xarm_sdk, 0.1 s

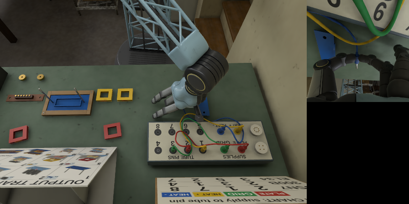R 772 248 27, -18 -13 -97, 32 -94 6, 5, tips 0 -18 157, 30 107 170, 0 11 160, -30 98 175. Camera 1130 192 678, -48 -7 -88, -12 99 -2
arm.set_servo_cartesian([771.6, 247.8, 26.8, 176.4, 12.5, 18.1])
arm.set_gripper_position(30)
arm.move_thumb(0.0, -17.8, 156.6)
arm.move_index(30.3, 106.9, 169.7)
arm.move_middle(0.0, 10.9, 159.6)
arm.move_ring(-30.3, 97.8, 175.0)

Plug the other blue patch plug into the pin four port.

arm.set_servo_cartesian([771.9, 244.5, 75.4, 180.1, 8.2, 20.8])
arm.set_gripper_position(0)
arm.move_thumb(0.0, -6.8, 150.6)
arm.move_index(30.3, 98.9, 174.7)
arm.move_middle(0.0, -7.1, 148.6)
arm.move_ring(-30.3, 91.8, 178.0)
